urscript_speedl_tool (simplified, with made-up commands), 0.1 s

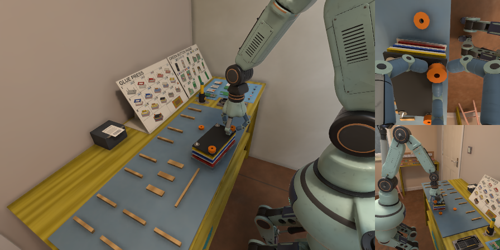R 170 481 630, -1 100 0, 48 0 -88, 34, tips 0 -25 132, 22 12 132, -22 12 132. Base. Camera 575, -3 58 82, 100 5 0

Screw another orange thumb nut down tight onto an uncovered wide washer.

speedl(in_tool([0.000, 0.000, 0.000, 0.04, 0.01, -0.03]), a=5)
rq_move(195)
set_thumb([0.000, 0.000, 0.000])
set_index([0.000, 0.000, 0.000])
set_middle([0.000, 0.000, 0.000])
set_base([0.000, 0.000, 0.00])
